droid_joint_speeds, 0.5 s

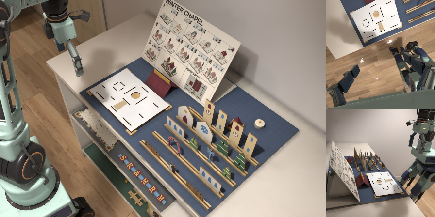R joints -31 8 19 108 -3 64 51, 306 305 1123, 0 0 -100, 0 -100 0, 138. Torso joints 399. Base. Camera 79 -582 1914, 36 53 -77, 83 -56 0

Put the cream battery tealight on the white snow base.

[0.00, 0.00, 0.00, 0.00, 0.00, 0.00, 0.01, 0.00, 0.000, 0.118, -0.076, 0.251]
